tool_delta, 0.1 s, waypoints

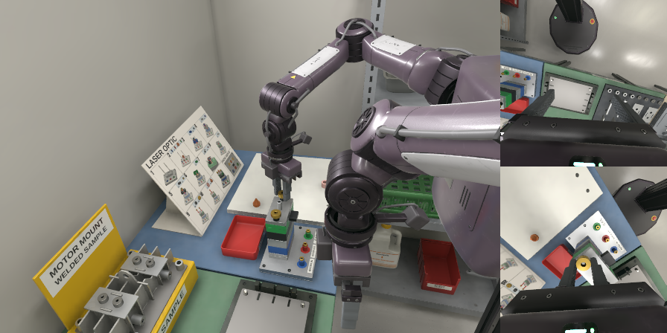R 34 611 761, 0 100 0, 63 0 -78, 26. L 107 480 349, 0 100 0, -12 0 -99, 110. Base. Camera 782, -5 56 83, 100 9 0

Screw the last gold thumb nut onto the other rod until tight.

R501502500499500598474 L501500500500500500500 B500500500
